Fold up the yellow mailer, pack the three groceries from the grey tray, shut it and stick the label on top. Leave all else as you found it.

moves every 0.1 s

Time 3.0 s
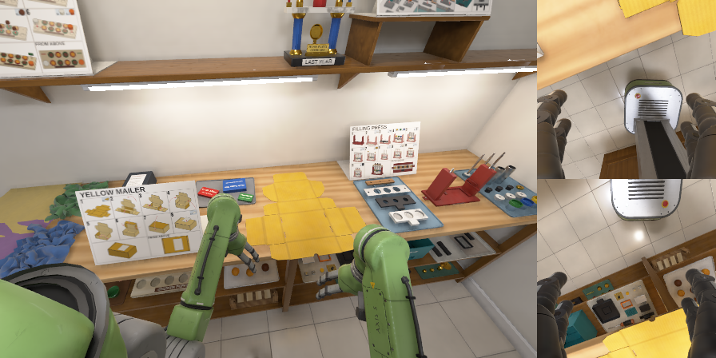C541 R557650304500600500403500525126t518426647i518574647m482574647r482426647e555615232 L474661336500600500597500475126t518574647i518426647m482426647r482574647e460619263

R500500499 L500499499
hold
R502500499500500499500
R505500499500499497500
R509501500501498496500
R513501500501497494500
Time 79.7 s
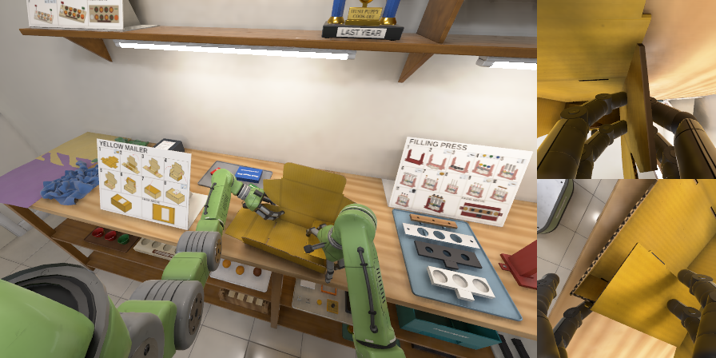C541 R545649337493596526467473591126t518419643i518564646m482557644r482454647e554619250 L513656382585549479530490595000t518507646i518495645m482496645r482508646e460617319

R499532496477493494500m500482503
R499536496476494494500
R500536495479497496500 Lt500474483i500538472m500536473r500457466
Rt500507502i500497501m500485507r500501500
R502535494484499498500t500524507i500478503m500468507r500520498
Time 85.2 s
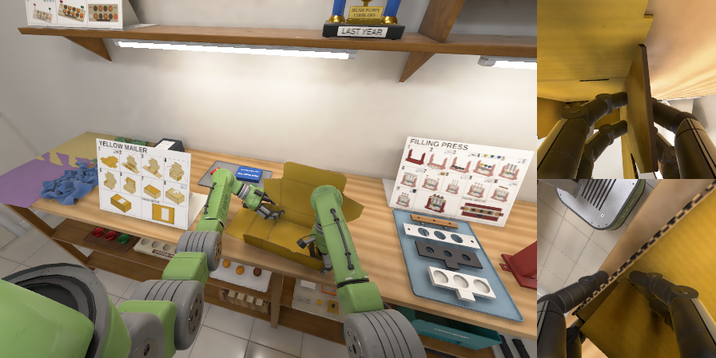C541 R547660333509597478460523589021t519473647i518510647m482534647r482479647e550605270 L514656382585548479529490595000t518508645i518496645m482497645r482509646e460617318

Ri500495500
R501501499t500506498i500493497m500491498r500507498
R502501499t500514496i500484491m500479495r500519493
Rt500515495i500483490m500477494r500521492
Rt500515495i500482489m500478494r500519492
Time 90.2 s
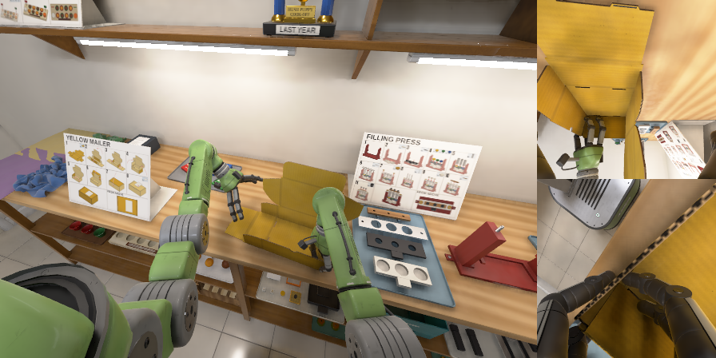C541 R548661333508598482461520590005t519482645i518502644m482519645r482491643e551607268 L485645385565574482529498596126t519601627i518398629m482398629r482600630e453604321

Rt499523489i501467474m501477490r501528482 L483520477498494493500
Rt499525488i501465472m501475489r501530480 L484521476497494493500
Ri501466472m501475488r501530480 L485520476497495493500
Ri501466472m501475489r501530480 L487518477498495493500
Ri501466472m501475489r501530480 L493515480498496494500
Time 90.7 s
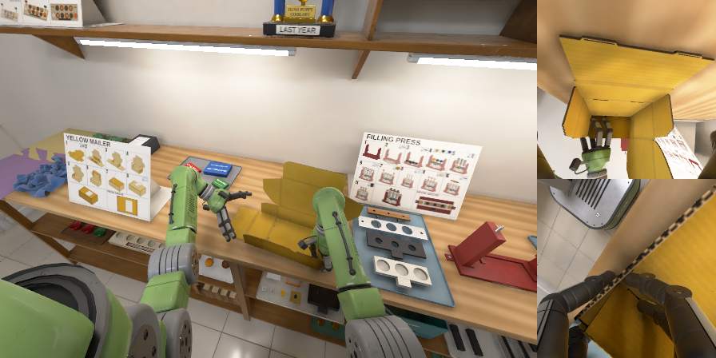C541 R548661333508598482461520590004t519482644i518502644m482519645r482491643e551607268 L477655373575565487518499598126t519601627i518398629m482398629r482600630e448616308

Ri501466472m501475489r501530480 L500512483498497496500
Ri501466472m501475489r501530480 L508507486499498497500
Ri501466472m501475489r501530480 L514503489
Ri501466472m501475489r501530480 L519501491
Ri501466472m501475489r501530480 L520500495
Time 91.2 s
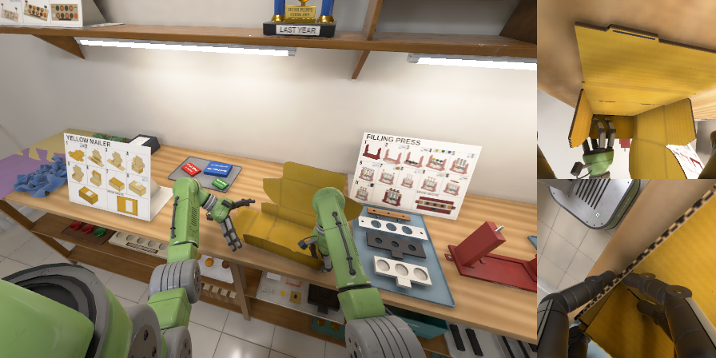C541 R548661333508598482461520590004t519482644i518502644m482519645r482491643e551607268 L483658368578562488516499599126t519601627i518398629m482398629r482600630e450622300

Ri501466472m501475489r501530480 L518499501
Ri501466472m501475489r501530480 L516499505499502500500
Ri501466472m502475489r501530480 L514500507500505500500
Ri501465472m502475489r501530480 L512501505500509500500
Ri501466472m502475489r501530480 L511501502500514500500
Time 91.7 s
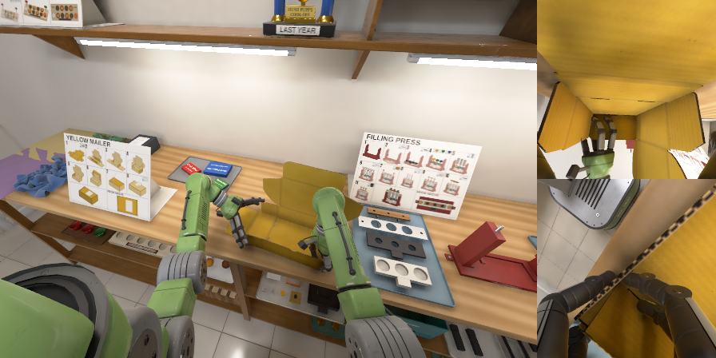C541 R548661333508598482461520590004t519482644i518502644m482519645r482491643e551607268 L491658370576562480526500597126t519601627i518398629m482398629r482600630e452620305

Ri501465472m502475489r501530480 L509500499500514500500
Rt498524488i501465472m502475489r501530480 L505500498501508500500
Ri501466472m502475489r501530480
Ri501465472m502475489r501530480
Ri501465472m502475489r502530480
Ri501465472m502475489r502530480 Lt500493507i500508507
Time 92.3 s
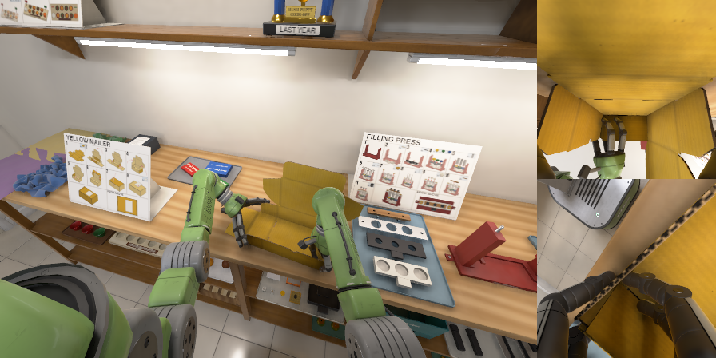C541 R548661333508598482461519590004t519482645i518502644m482519645r482491643e551607268 L492659370574562472536499593126t519601627i518398629m482397628r482600630e454617310

Ri501465472m502475489r502530480 Lt500481515i500513510
Ri501465471m502475489r502530480 Lt500478516i500516511
Ri501465471m502475489r502530480 Li500517510
Ri501465471m502475489r502530480 Lt500479510i500517509
Ri501465471m502475489r502530480 L501499499t500477509i500518507
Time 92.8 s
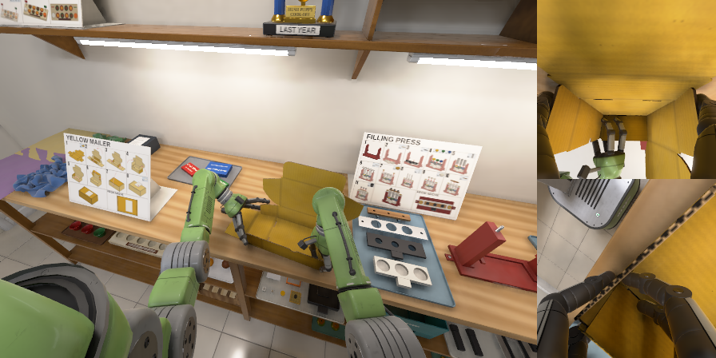C541 R548661333508598482461519590004t519482645i518502644m482519645r482491643e551607268 L492659370574562472536499593126t519577645i518418643m482397628r482600630e454617310

Ri501465471m502475489r502530480 Lt500477508i500518507
Ri501465471m502475489r502530480 Lt499486504i500518505
Ri501465471m502475489r502530480 Li500518504
Ri501465471m502475489r502530480 Li500519504
Ri501465471m502475489r502530480 Li500519503
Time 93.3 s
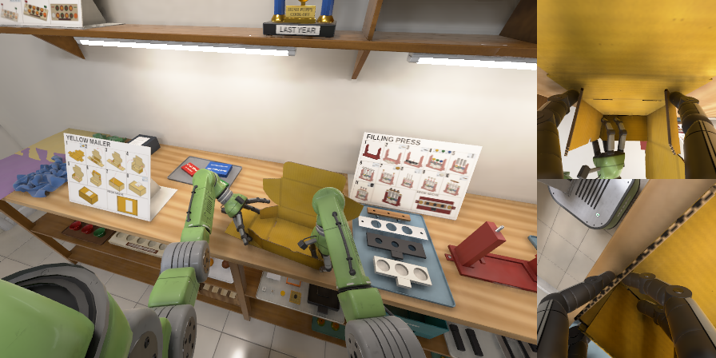C541 R548661333508598482461519590004t519482645i518502644m482519645r482491643e551607268 L493659370574562472536499593099t518557653i518441650m482397628r482600630e454617310

Ri501465471m502475489r502530480 Li500519502
Ri501465471m502475489r502530480
Ri501465471m502475489r502530480 Li500503499m500509508r500492507
Ri501465471m502475489r502530480 Lt500497500i500498498m500514510r500488509
Ri501465471m502475489r502530480 Lm500516511r500484510
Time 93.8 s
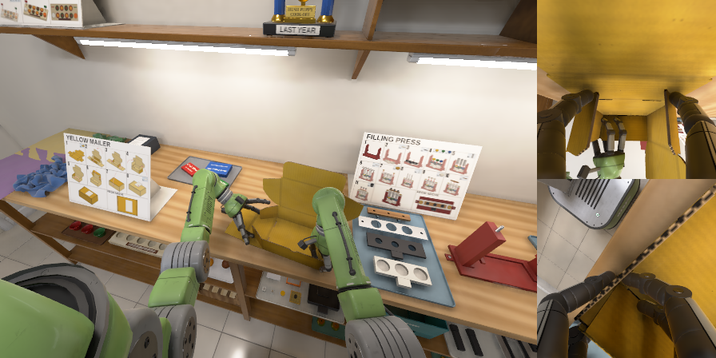C541 R548661333508598482461519590004t519482645i518502644m482519645r482491643e551607268 L493659370574562472536499593086t518556653i518454651m482404634r482595635e454617310

Ri501465471m502475490r502530480 Lt500497501i500500499m500517510r500483510
Ri501465471m502475490r502530480 Li500503500m500517509r500483509
Ri501465471m502475490r502530480 Lt500497501i500503500m500518508r500482508
Ri502465471m502475489r502530480 Li500503499m500515505r500485505
Ri502465471m502475489r502530480 Li500502499m500511503
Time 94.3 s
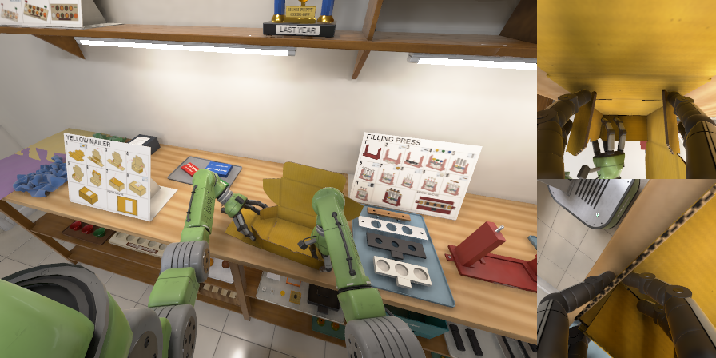C541 R548661333508598482461519590004t519482645i518502644m482519645r482491643e551607268 L492659370574562472536499593086t518554653i518453650m482430647r482569648e454617310

Ri502465471m502475489r502530480 Lm500508502r500492501
Ri502465471m502475489r502530480 Lt500498500m500508501r500493501
Ri502465471m502475489r502530480
Ri502465471m502475489r502530480 Lt500497500m500507501r500492501
Ri502465471m502476489r502530480 Lm500510501r500490501
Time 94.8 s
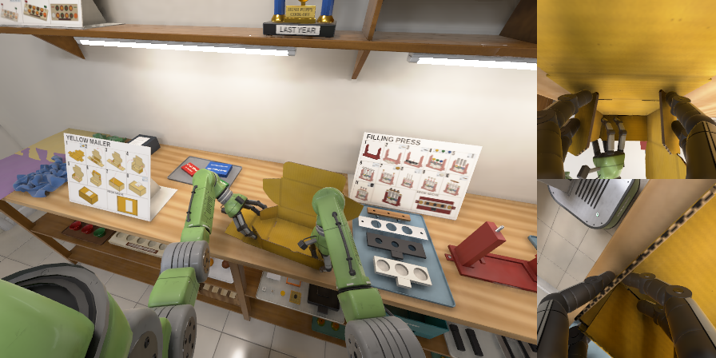C541 R548661333508598482461519590004t519482645i518502644m482519645r482491643e551607268 L493659370574562472536499593082t518552653i518454649m482437648r482563648e454617310

Ri502465471m502476490r502530480 L502499499m500512501
Ri502465471m502476490r502530480 L506499498r500493501
Ri502465470m502476489r502530479 L511499496m499507501r499495501
Ri502465470m502476489r502530479 L515499494m499503501r499497501
Ri502465471m502476490r502530480 L518499492
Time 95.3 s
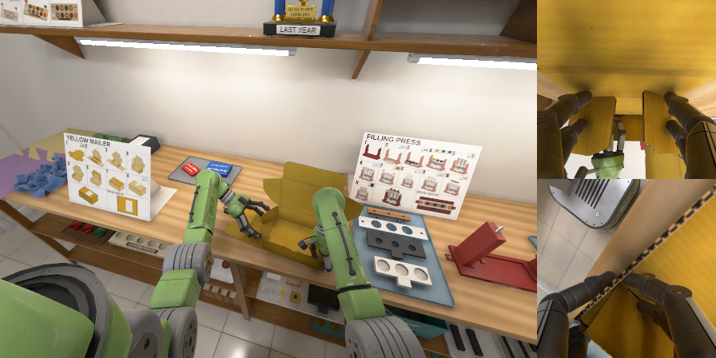C541 R548661333508598482461520590004t519482645i518502643m482519645r482491643e551607267 L496659369574562472536499593080t518550653i518454649m482446649r482557649e455618309

Ri502465471m502476490r502530480 L521499491
Ri502465471m502476490r502530480 L523500490
Ri502465471m502476490r502530480 L523500490
Ri502465471m502476490r502530480 L523500490
Ri502465471m502476490r502530480 L522499490r500503500
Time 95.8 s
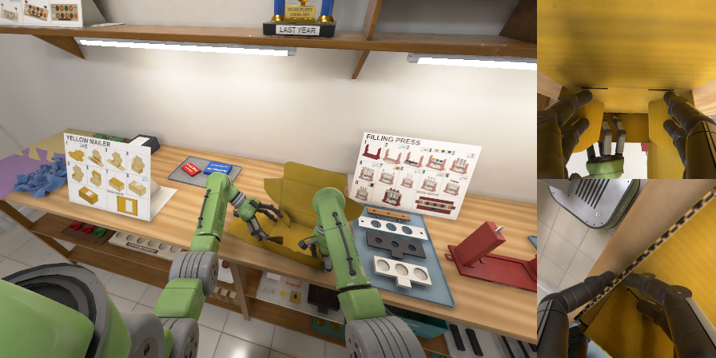C541 R548661333508598482461520590004t519482645i518502643m482519645r482491643e551607268 L507659365574562472536499593080t518550653i518454649m482447650r482554650e460621305

Ri502465471m502476490r502530480 L519499491m500503500
Ri502465471m502476490r502530480 L511500494m500505500r501501500
Ri502465471m502476490r502530480 Lm500505500r501497500
Ri502465471m502476490r502530480
Ri502465471m502476490r502530480
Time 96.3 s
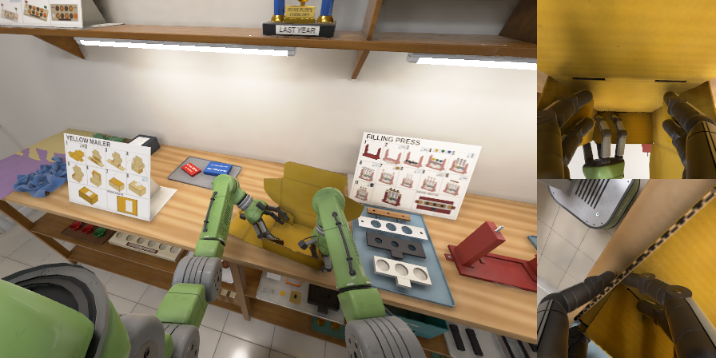C541 R548661333508598482461520590004t519482645i518502643m482519645r482491643e551607268 L512659363574562472536499593080t518550653i518454649m482453650r482552650e461622303

Ri502465471m502476490r502530480
Ri502465470m502476490r502530480
Ri502465470m502476490r502530480 L501500500
Ri502465470m502476490r502530480
Ri502465470m502476490r502530480
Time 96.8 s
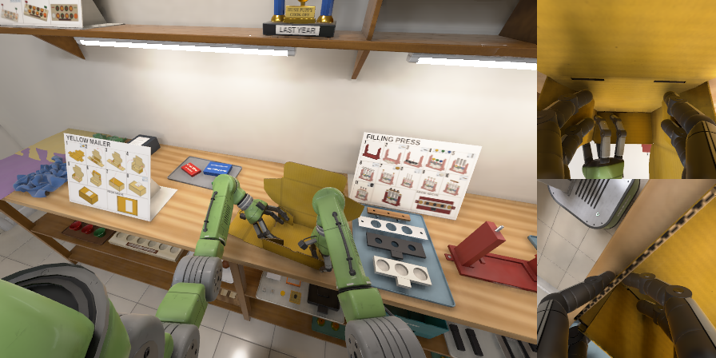C541 R548661333508598482461520590004t519482645i518502643m482519645r482491643e551607268 L512659363574562472536499593080t518550653i518454649m482453650r482551650e461622304

Ri502465470m502476490r502530480
Ri502465470m502476490r502530480
Ri502465470m502476490r502530480 Lt500501499i500497499m500496499r500504499
Ri502465470m502476490r502530480 L491498503t501505494i500499498m500494497r500506497
Ri502465470m502476490r502530480 L476495510t501499494i500505498m500500497r500500497
Ri502465470m502476490r502530480 L464490515500501501500t501494495i500508499m500504498r500497497
Ri502465470m502476490r502530480 L461487516500501502500t500489498i500511500m500509499r500493499
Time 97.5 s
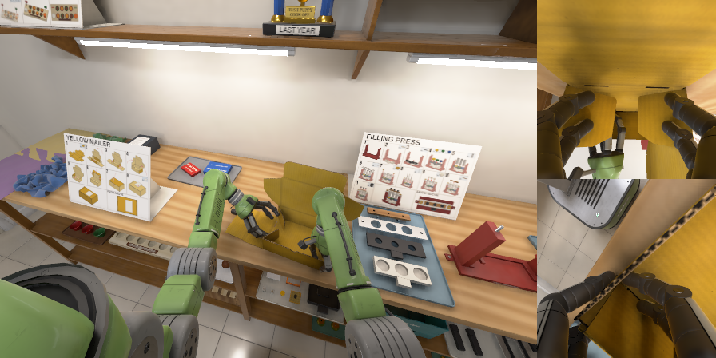C541 R548661333508598482461519590004t519482645i518502643m482519645r482491643e551607268 L501656368573562472536500593073t519547647i518459647m482454647r482550647e458619307

Ri502465470m502476490r502530480 L460484516500500503500t500489499i500512500m500511500r500490499
Ri502465470m502476490r502530480 L460481516500498505500t500492500i500512500m500512500r500489500
Ri502465470m502476490r502530480 L465482514496494507500t500494500i500506500m500512500r500488500
Ri502465470m502476490r502530480 L473487511490489509500t500491500i500505500m500505500r500488500
Ri502465470m502476490r502530480 L480492508484484509500t500493500m500505500r500489500
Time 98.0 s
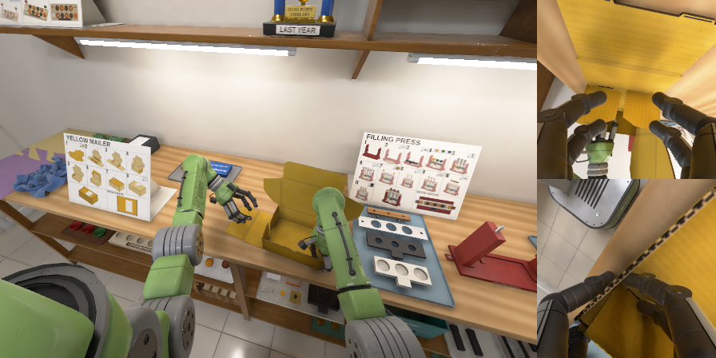C541 R548661333508598482461519590004t519482645i518502643m482519645r482491643e551607268 L482649376569567473524513596046t519533647i518471647m482468647r482534647e451607315

Ri502465470m502476490r502530480 L485495506481480509500t500495500m500504500r500495500
Ri502465470m502476490r502530480 L486497505480479510500t500499500m500502500
Ri502465470m502476490r502530480 L487498505480478510500t500494499i500508498m500509498r500492498
Ri502465470m502476490r502530480 L487498505480478510500t500497500i500500499m500501500r500498500
Ri502465470m503476490r502530480 L487498505479478509500t500495499i500505499m500507499r500493499
